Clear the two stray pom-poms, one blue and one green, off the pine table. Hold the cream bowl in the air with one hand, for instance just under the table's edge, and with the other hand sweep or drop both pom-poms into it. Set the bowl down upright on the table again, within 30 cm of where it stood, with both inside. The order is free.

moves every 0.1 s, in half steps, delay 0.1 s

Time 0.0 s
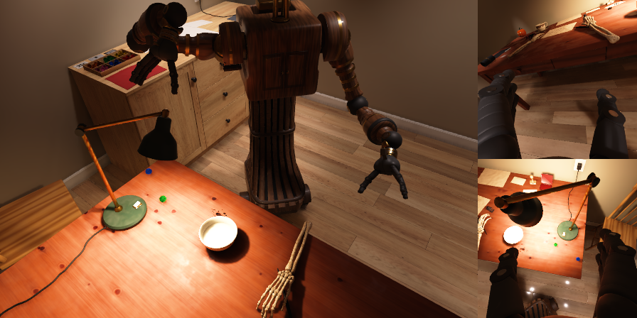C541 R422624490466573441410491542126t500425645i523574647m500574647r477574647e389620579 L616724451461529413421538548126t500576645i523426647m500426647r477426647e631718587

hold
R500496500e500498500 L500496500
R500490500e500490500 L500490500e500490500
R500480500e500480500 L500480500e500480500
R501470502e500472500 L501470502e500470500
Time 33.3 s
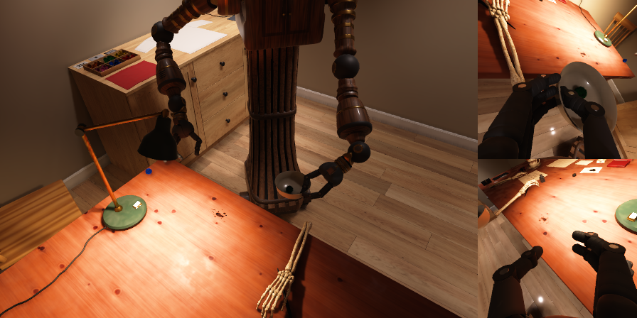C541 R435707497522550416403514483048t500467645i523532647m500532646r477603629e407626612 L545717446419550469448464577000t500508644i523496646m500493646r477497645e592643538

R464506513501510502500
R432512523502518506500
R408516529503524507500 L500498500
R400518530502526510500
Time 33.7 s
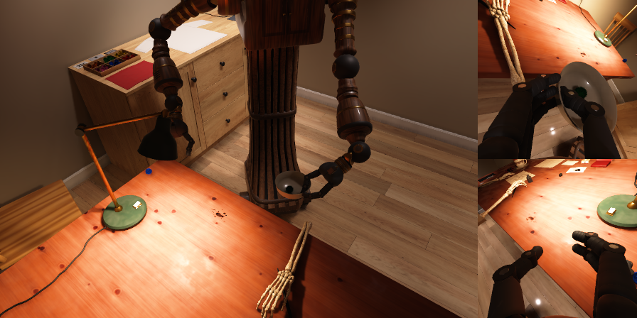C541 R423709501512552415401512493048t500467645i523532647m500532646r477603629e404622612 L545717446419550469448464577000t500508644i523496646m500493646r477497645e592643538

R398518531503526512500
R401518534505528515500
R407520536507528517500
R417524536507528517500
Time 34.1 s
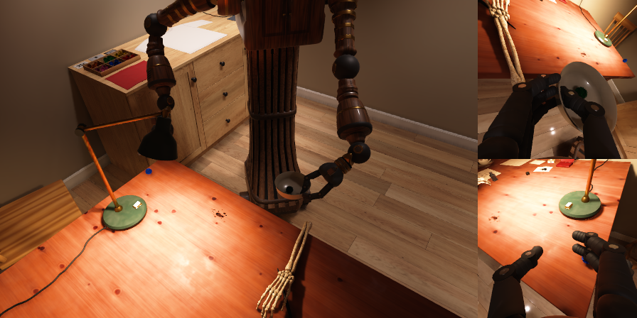C541 R401713508490554417401502514048t500467645i523532647m500532646r477603629e401617612 L545717446419550469448464577000t500508644i523496646m500493646r477497645e592643538

R437526530508524514500 L501498502
R466528517506518508500 L502500499
R487522506504512505500
hold
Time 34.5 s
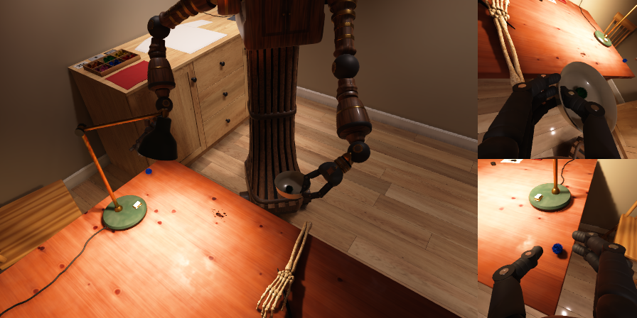C541 R389718513473556422404494528048t500467645i523532647m500532646r477603629e403620614 L545717446419550468447464577000t500508644i523496646m500493646r477497645e592643538

R501502502
L501496502
hold
R497506499 L498498501
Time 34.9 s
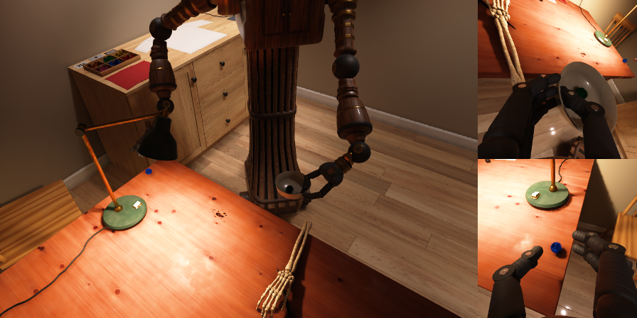C541 R389720513471557423405492530048t500467645i523532647m500532646r477603629e405622614 L545717446419550468447464577000t500508644i523496646m500493646r477497645e592643538

R496520491
R495534485
R496544480
R495544478t500508500i500492500m500493500
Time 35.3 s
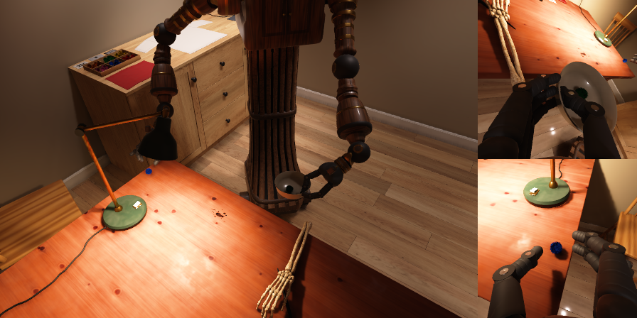C541 R388724511471557423405492530048t500467645i523532647m500532646r477603629e409628613 L545717446419550468447464577000t500508644i523496646m500493646r477497645e592643538

R495536483t500512500i500488500m500488500
R496524491t500512500i500488500m500488500 L501498502
R499510498t500512500i500488500m500488500
R499502503t500503499i500498500m500498500
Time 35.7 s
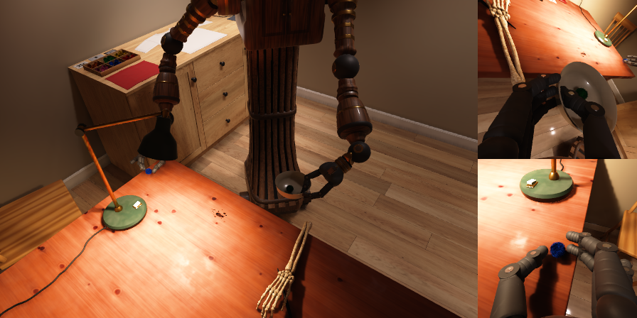C541 R387733507471557423405492530027t500477645i523521647m500522646r477603629e415637610 L546717446419550468447464577000t500508644i523496646m500493646r477497645e592643538

Rt500508497i500494498m500495498r500496503
Rt500505498i500498499m500497499r500495504
Rt500506499i500496499m500494499
Rm500494499r500497502
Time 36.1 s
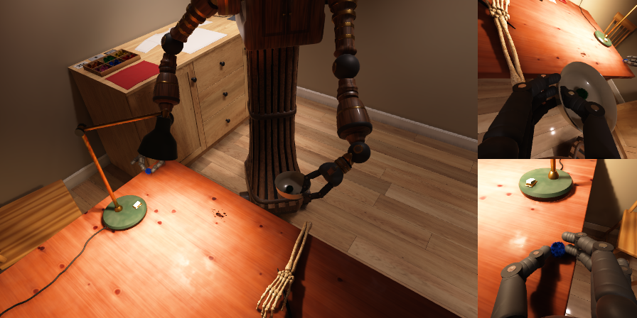C541 R387733507471557423405492530022t500481644i523516646m500520647r477599632e415637610 L545717446419550469448464577000t500508644i523496646m500493646r477497645e592643538

Rt500504499r500497502
R502500499m500493498r500498502 L503498501
Rt500504499i500499500
hold
Rr500499501
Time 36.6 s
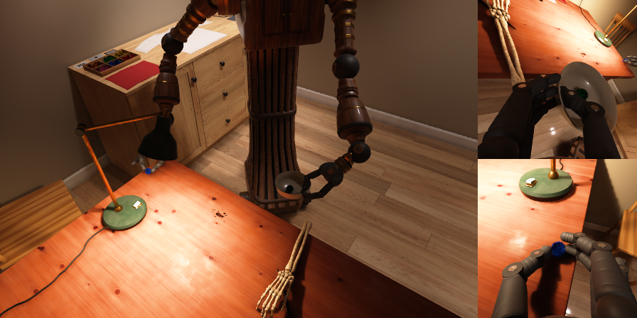C541 R387733507471557423405492530020t500482645i523514645m500520647r477596634e416637610 L545717446419550469448464577000t500508644i523496646m500493646r477497645e592643538

Rm500493498
R499500498
R498498501m500493498
R498498501t500504499r500499501 L499498503
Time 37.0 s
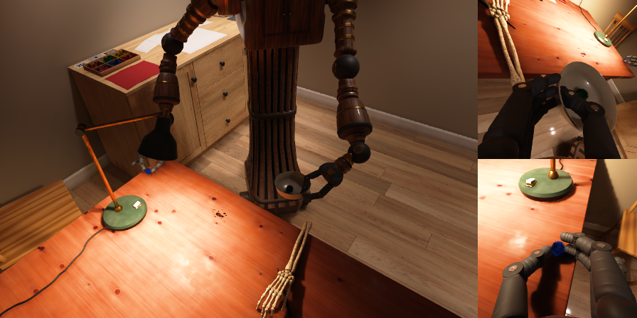C541 R387733507471557423405492531020t500482645i523513645m500519647r477596635e416637610 L545717446419550469448464577000t500508644i523496646m500493646r477497645e592643538

R501500497 L502498499
R502500495
R501498497i500499500m500493498
R492486501r500500499
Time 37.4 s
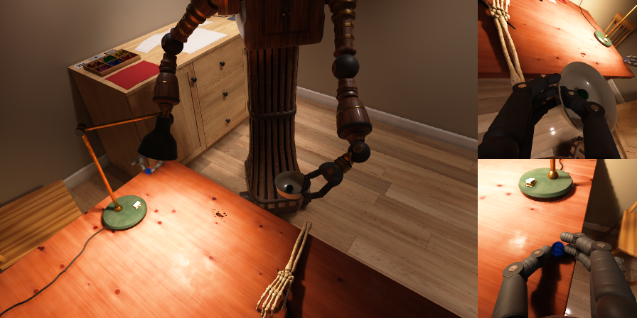C541 R387733507471557423405492530019t500482645i523513645m500519647r477595636e416638610 L545717446419550468447464577000t500508644i523496646m500493646r477497645e592643538

R482470504499500503500t500504499
R479448502497498503500r500499500
R484428498494494501500
R515422489493486494500
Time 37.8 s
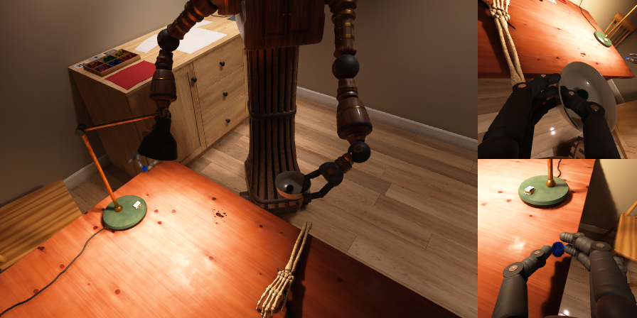C541 R384726507471556423405491530019t500482645i523513645m500519647r477594635e410631610 L545717446419550468448464577000t500508644i523496646m500493646r477497645e592643538

R551430478495480489500m500493498 L500500500
R577448475496478486500r500499501 Lt500480489i500511494
R591464478495476485500
R599476481497476484500 L501496502
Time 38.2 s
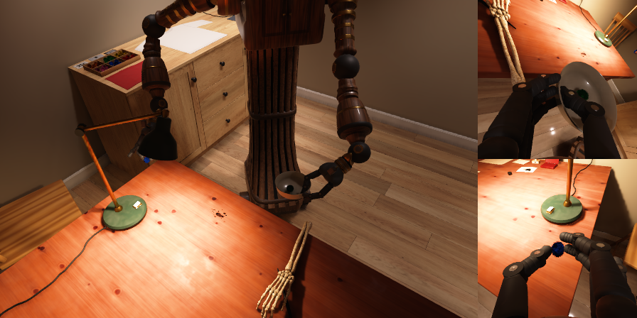C541 R394712503485555418401499517018t500482645i523513645m500518647r477594636e399616607 L546717446419550468447464577000t500508644i523496646m500493646r477497645e592643538

R599484481497476484500t500505499 L498496501
R598488480496476486500
R600490479497474488500
R602492478498474490500i500499500m500493498r500499501 L500498500
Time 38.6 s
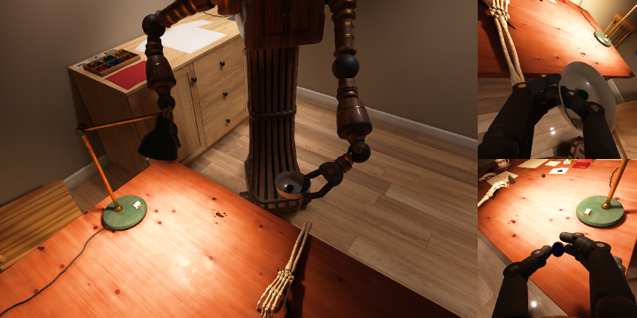C541 R416708498507553416401511499018t500483645i523513645m500518647r477593637e400617608 L545717446419550469448464577000t500508644i523497645m500493646r477497645e592643538

R598494475498476494500
R574496479498482496500m500492498
R548498486499488498500r500499501 L503500501
R534498488500492500500r500498501
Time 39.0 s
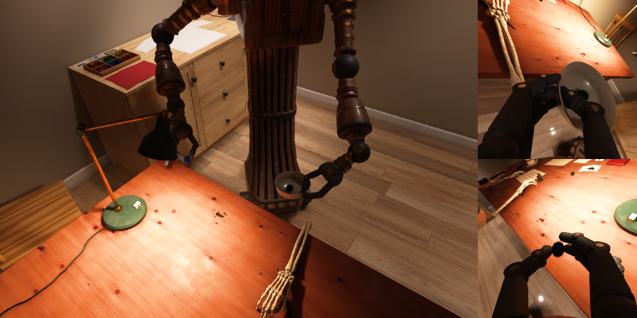C541 R434707494522551417403515483018t500483645i523512645m500518647r477592637e407628610 L545717446419550469448464577000t500508644i523497645m500493646r477497645e592643538

R527498493501494502500
R528498494501494502500i500499500r500498501
R529498492500496500500t500505498r500498501 L501496502
R537498484501494502500 L504498498
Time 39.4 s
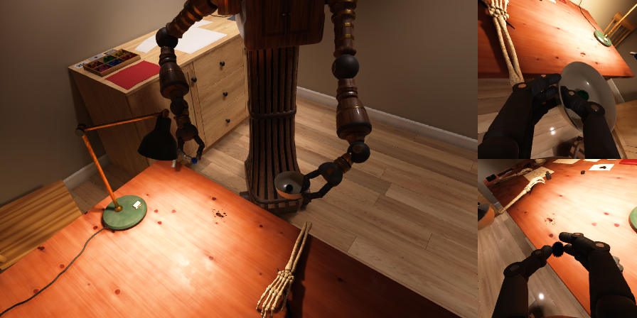C541 R441707492527551418404515478017t500483645i523512645m500518647r477590638e411632611 L545717446419550469448464577000t500508644i523497645m500493646r477497645e592643538

R559502470501488506500r500497502
R582504458501486508500r500497502
R593502453502486510500m500492497r500497502
R592500451503486512500r500497502
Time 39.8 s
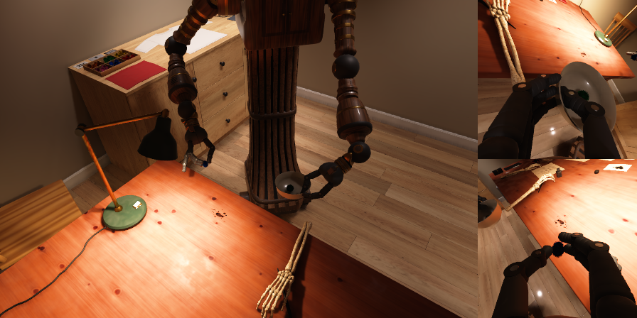C541 R455708485531553421405511470017t500483645i523511645m500518647r477588640e421643609 L545717446420550468447464577000t500508644i523497645m500493646r477497645e592643538

R591500448503486512500
R589500448504486514500 L498498501
R590500450503486512500
R594498455502484510500 L500498500
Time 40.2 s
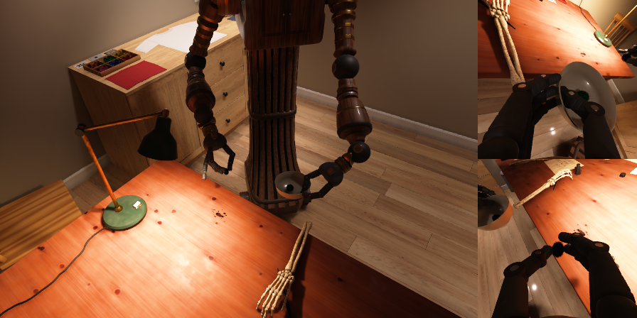C541 R475708474534557425408503461016t500483645i523511645m500517647r477585642e442658600 L545717446419550468447464577000t500508644i523497645m500493646r477497645e592643538

R597494462503482507500
R597492467502480506500 L501498502
R596492470500478504500 L500500500
R597490471499476503500
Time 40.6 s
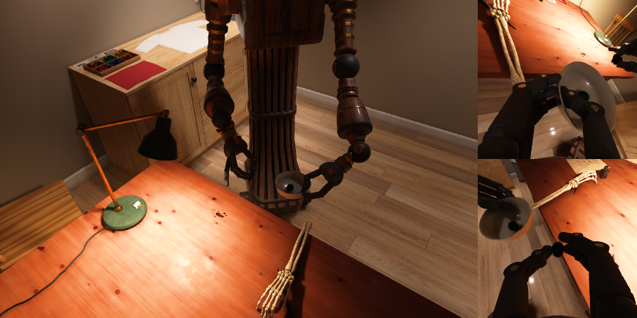C541 R497708465540561431414498449016t500483645i523511645m500517647r477585642e463665590 L546717446419550468447464577000t500508644i523497645m500493646r477497645e592643538

R598490475499474503500
R599490477499472503500
R592496482497472503500
R580506487497474503500t500503499m500494498
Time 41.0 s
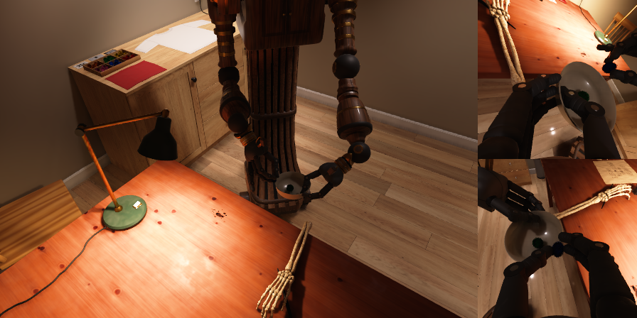C541 R518706459551561440426495433016t500483645i523511645m500517647r477585642e479666579 L545717446419550469448464577000t500508644i523497645m500493646r477497645e592643538

R551518493497480503500t500501500m500498500
R527522497498488501500t500499500i500501500m500501500
R509516500500494500500t500498500i500503500m500502500
Rt500496500i500504500m500503500
